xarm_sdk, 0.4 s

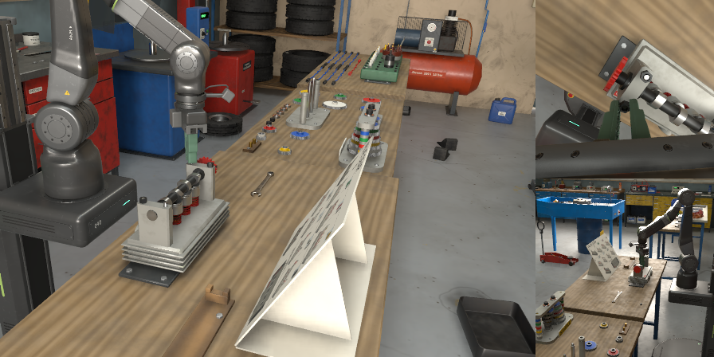R 383 11 982, 0 0 -100, 62 -78 0, 12. Base. Camera 840 -980 1400, -24 89 -40, 96 28 5
arm.set_servo_cartesian([383.4, 11.3, 982.5, 179.9, -0.2, 38.5])
arm.set_gripper_position(93)
base.move(0.0, 0.0, 0.0)

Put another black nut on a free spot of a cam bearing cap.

arm.set_servo_cartesian([383.7, 11.3, 981.4, 179.9, -0.2, 38.5])
arm.set_gripper_position(209)
base.move(0.1, 0.1, 0.0)
